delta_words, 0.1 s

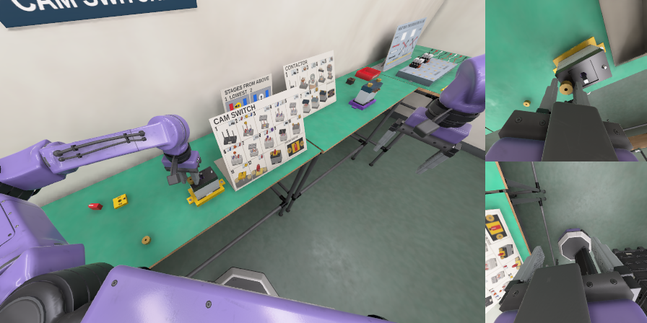R 426 330 289, 0 100 0, 65 0 -76, 94. L -178 464 304, 0 100 0, 100 0 -8, 32. Base. Camera 588, 0 77 63, 100 0 0

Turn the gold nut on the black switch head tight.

R right 0 L right 0 ccw 35 B500500500
